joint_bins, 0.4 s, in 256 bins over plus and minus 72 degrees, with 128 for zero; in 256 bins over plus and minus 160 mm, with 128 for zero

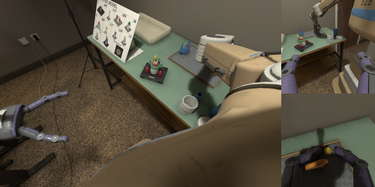R joints 64 27 105 50 32 3 28, 259 -833 24, -13 -70 -71, -98 18 0, 29, tips 0 -23 146, 0 23 146. L joints 43 40 -30 105 -76 32 130, 315 89 242, -24 -93 -28, -96 26 -4, 126, tips 0 75 146, 0 -74 147. Torso joints 511. Base. Camera 80 -38 566, 45 -28 -84, -53 -85 0

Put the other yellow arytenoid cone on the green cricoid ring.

128 128 128 128 128 128 128 41 128 131 128 128 124 128 128 128 128 128 128 128 128 255 128 128 128 128 128 128 128 128 128 128
